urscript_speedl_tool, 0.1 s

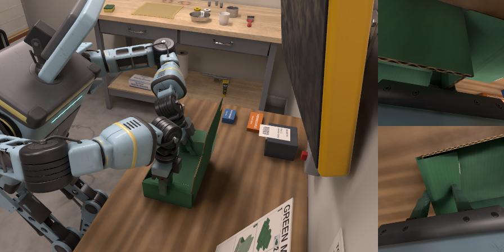R -51 738 679, -1 100 0, 29 0 96, 45. L 38 784 891, 47 87 -14, 29 0 96, 2. Base. Camera 803, 2 60 80, 100 -3 0

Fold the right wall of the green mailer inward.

speedl(in_tool([-0.003, -0.006, 0.058, 0.00, 0.00, 0.00]), a=5) # right
rq_move(159) # right
speedl(in_tool([0.000, 0.000, 0.000, 0.00, 0.00, 0.00]), a=5) # left
rq_move(255) # left
set_base([0.000, 0.000, 0.00])
